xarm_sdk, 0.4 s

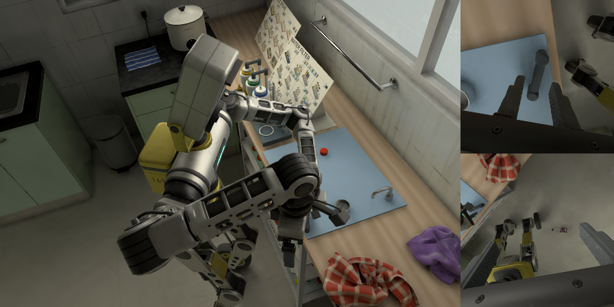R 368 -270 479, 0 0 -100, 0 -100 0, 110. L 376 48 68, 1 0 -100, -99 -13 0, 34. Base. Camera 412 -639 1158, -26 63 -74, 96 26 -12
right.set_servo_cartesian([368.0, -269.6, 479.2, 180.0, -0.1, -0.1])
right.set_gripper_position(850)
left.set_servo_cartesian([376.2, 47.8, 67.6, -179.7, -0.2, -82.6])
left.set_gripper_position(265)
base.move(0.0, 0.0, 0.0)

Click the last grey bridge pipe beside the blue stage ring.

right.set_servo_cartesian([368.1, -269.6, 479.1, 180.0, 0.0, 0.0])
left.set_servo_cartesian([376.4, 48.6, 33.2, -179.8, -0.2, -82.6])
